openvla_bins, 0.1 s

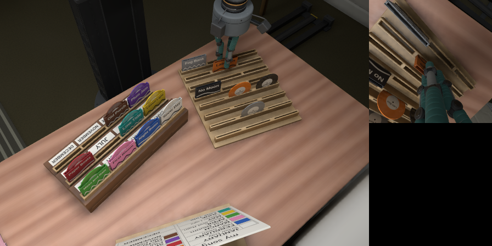R 121 -188 970, -1 53 85, -35 -79 50, 15. Base. Camera 764, 0 -54 -84

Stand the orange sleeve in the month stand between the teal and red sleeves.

128 128 128 128 128 128 22 128 128 128
